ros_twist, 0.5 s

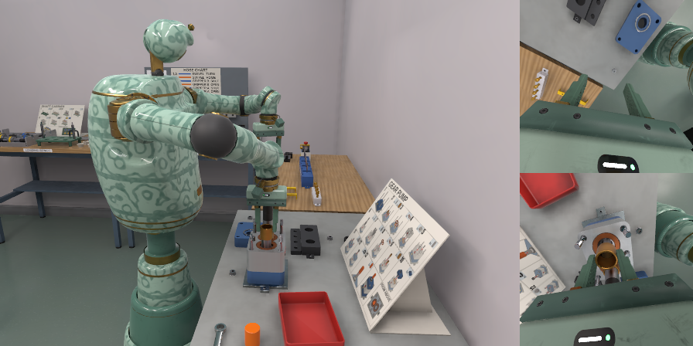R 381 -178 170, 0 0 -100, -100 1 0, 36. L 366 214 293, 0 0 -100, -95 -31 0, 66. Base. Camera 428 -1158 621, -7 96 -28, 100 7 0

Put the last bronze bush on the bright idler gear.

right_twist: {linear: {x: -0.001, y: 0.000, z: -0.052}, angular: {x: 0.00, y: 0.00, z: 0.00}}
right_gripper: {position: 0.026}
left_twist: {linear: {x: 0.000, y: 0.000, z: 0.000}, angular: {x: 0.00, y: 0.00, z: 0.00}}
left_gripper: {position: 0.066}
cmd_vel: {linear: {x: 0.000, y: 0.000}, angular: {z: 0.000}}
